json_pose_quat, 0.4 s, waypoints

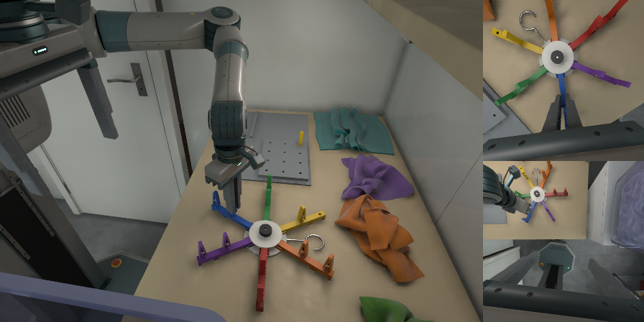R 412 -53 358, 0 0 -100, 0 -100 0, 128. L 564 172 60, 0 0 -100, -32 -95 0, 11. Base. Camera 753 -278 592, -27 74 -62, 95 32 -3
{"right": {"position": [0.412, -0.053, 0.358], "rotation": [0.000, 1.000, 0.000, -0.001], "gripper": 0.128}, "left": {"position": [0.564, 0.172, 0.060], "rotation": [0.002, 0.987, -0.163, 0.000], "gripper": 0.011}, "base": [0.000, 0.000, 0.000]}

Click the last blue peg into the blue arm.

{"right": {"position": [0.411, -0.054, 0.358], "rotation": [0.001, 1.000, 0.000, -0.001]}, "left": {"position": [0.563, 0.172, 0.039], "rotation": [0.001, 0.987, -0.163, 0.003], "gripper": 0.000}}
